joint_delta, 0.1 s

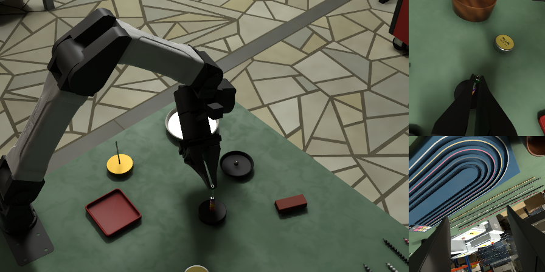R joints -8 -28 129 44 83 11, 316 -307 130, 59 3 -81, 22 95 20, 75. L joints 3 36 92 73 36 64, 388 122 89, -25 -80 -54, -95 30 0, 9. Camera 27 -423 898, 37 58 -72, 85 -53 0

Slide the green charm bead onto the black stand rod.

L500504501496500500495
